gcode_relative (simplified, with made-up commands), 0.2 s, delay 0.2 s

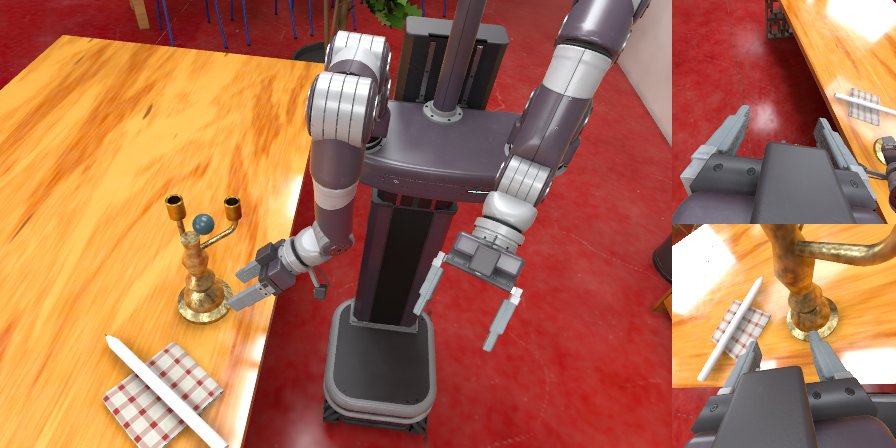R 362 -376 111, 21 -76 -62, -97 -9 -23, 70. L 506 -18 304, 69 -33 -64, -43 -91 0, 94. Camera 873 -183 871, -68 -3 -73, -10 99 6

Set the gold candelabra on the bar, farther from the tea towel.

T1 G91 G1 X-11.0 Y-8.0 Z6.4 A-6.8 B2.8 C-3.0 S70.0
T2 G91 G1 X0.0 Y0.0 Z0.0 A0.0 B0.0 C0.0 S94.0
